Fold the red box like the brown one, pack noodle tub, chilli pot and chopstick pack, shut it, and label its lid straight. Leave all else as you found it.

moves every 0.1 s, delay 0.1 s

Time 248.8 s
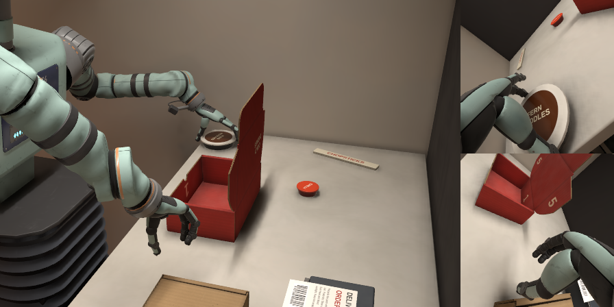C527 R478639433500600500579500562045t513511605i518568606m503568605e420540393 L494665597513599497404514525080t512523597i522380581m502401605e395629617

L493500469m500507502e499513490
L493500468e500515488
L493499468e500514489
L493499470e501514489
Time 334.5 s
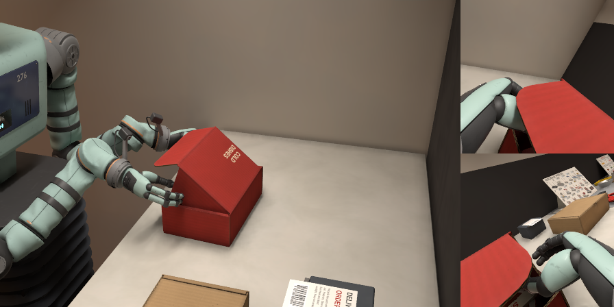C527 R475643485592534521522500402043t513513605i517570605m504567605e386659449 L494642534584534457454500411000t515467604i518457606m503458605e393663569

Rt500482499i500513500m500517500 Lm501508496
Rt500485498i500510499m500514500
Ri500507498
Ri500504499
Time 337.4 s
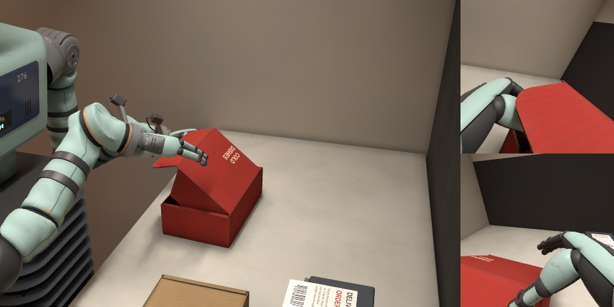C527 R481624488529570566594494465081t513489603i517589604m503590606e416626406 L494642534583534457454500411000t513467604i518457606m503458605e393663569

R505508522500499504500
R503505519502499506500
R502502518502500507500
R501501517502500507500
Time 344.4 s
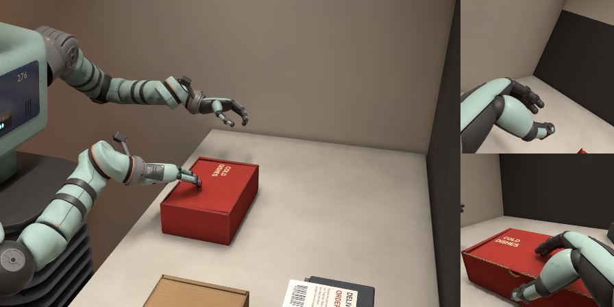C527 R475648506533570564594482471066t515502606i517580606m503582606e411639418 L509634559554534423418500443027t513481605i518441605m503441605e406632622

R507471497t499497500i500501500m500501500e514487500
R506472497t499496499i501502499m501503499e512488501
R503482498t498496499i501502499m501503499e508492501
Rt499497499i500502499m501502499
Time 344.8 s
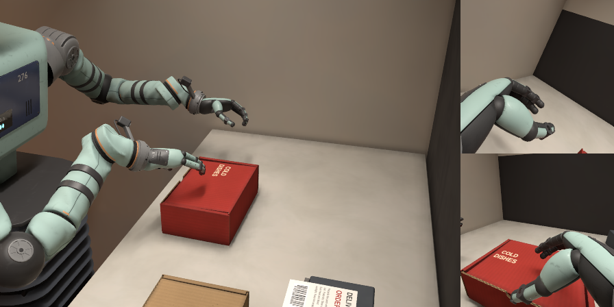C527 R479637505533570564594483471070t514499605i518581606m503581606e416634418 L509634559554534423418500443027t513481605i518441605m503441605e406632622

R499498499i500502500
Rt499498500
B499500501
B491501511
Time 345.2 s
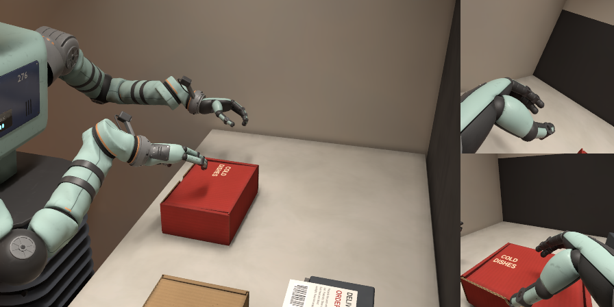C527 R479637505533570564594483471075t513495605i518583606m504583605e416634418 L509634560554534423418500443027t513481605i518441605m503441605e406632622

B478503528
B466504543
B460505551
B461505550
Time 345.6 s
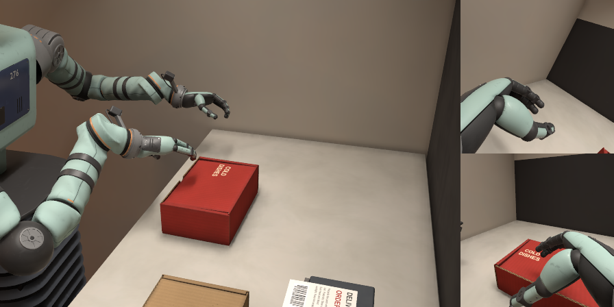C527 R465636524525570567597482482075t513495605i518583606m504583605e414634430 L489633582563534430425500433027t513481605i518441605m503441605e379632631

B470504539
B484502521
hold
hold
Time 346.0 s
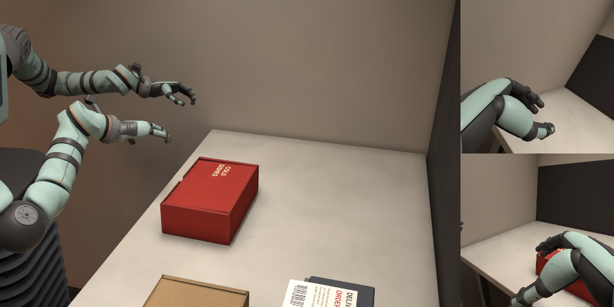C527 R456636534520570569598482489075t513495605i518583606m504583605e412634437 L475633594568534435431500428027t513481605i518441605m503441605e363632635

hold
hold
hold
hold
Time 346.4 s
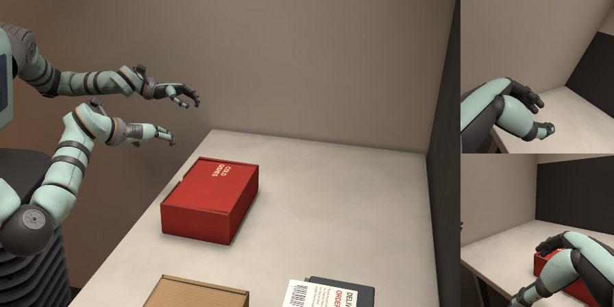C527 R457636535520570569598482489075t513495605i518583606m504583605e412634437 L476634594568534435431500428027t513481605i518441605m503441605e363632635

hold
hold
hold
R501498495m500499500
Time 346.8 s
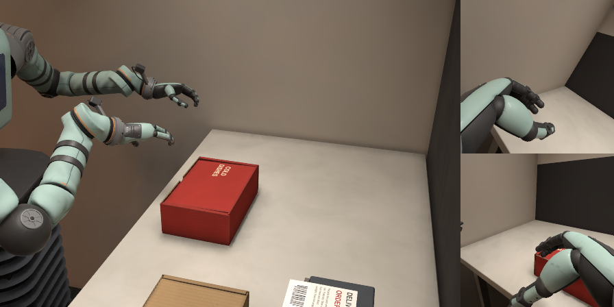C527 R457637535520570569598483489075t513495605i518583606m504583605e412634437 L476634594568534435430500428027t513481605i518441605m503441605e363632635

R510498472495503498500t500505500i500495500m500494500
R522498447491507496500t500511500i500489500m500488500e497486463
R527499437490508495500t500510500i500489500m500488500e495482458
R526500438489508495500t500509500i500490500m500488500e493482461
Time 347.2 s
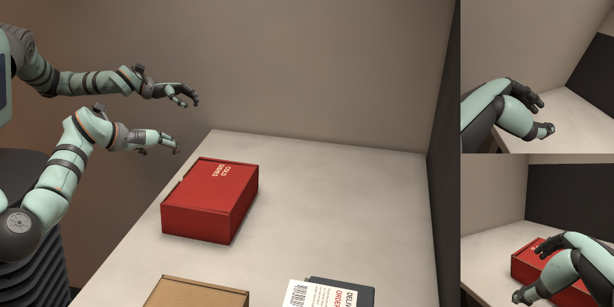C527 R465637515529576559596476484056t513504605i518573606m504572605e410629423 L476634594568534435430500428027t513481605i518441605m503441605e363632635

R526500442489508495500t500510500i500490500m500489500e492482466
R525499446489508495500t500509500i500490500m500495500e491482471
R524500448489508495500t500508500i500495500m500496500e491484476
R524501449489508495500t500503500i500497500e492486479
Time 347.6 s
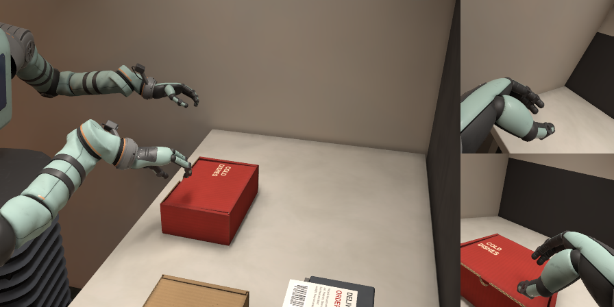C527 R478638487542582539591465477034t513515605i518562606m504562605e406621409 L476634594568534435430500428027t513481605i518441605m503441605e363632635

R523501451489508496500t500500499m499500500e493488483
R523501454489508495500t500506499i500495499m500497500e494489487
R522502456489509495500t500502500i500499500m500499500e496491491
R521502458489509495500t500501500e497493494
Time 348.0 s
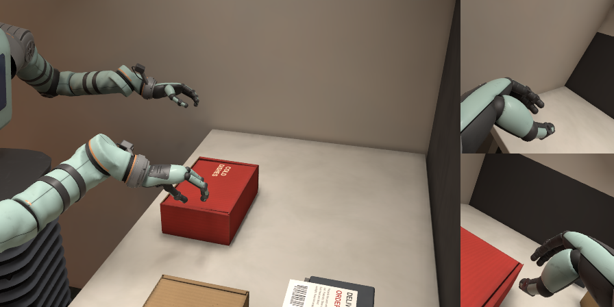C527 R489639465551584519585455472029t513518604i518560605m504561605e403616403 L476634594568534435430500428027t513481605i518441605m503441605e363632635

R521502461489508495500i500502500
R520502463488508495500
R519503466488508495500
R519503468489508495500
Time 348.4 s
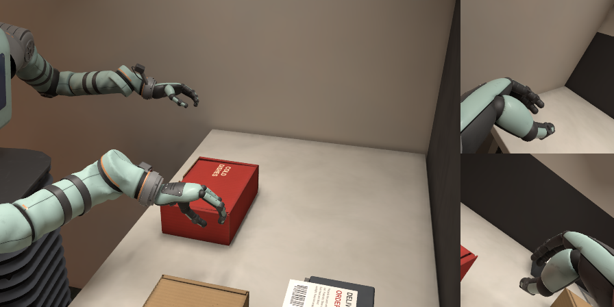C527 R498641448558582498578444472031t513518604i518561605m504561605e402615402 L476634594568534435430500428027t513481605i518441605m503441605e363632635

R519503470490508495500e505499504
R518503471489508495500e507499506
R517503473489508495500e508503508
R517503476489509495500e509505511
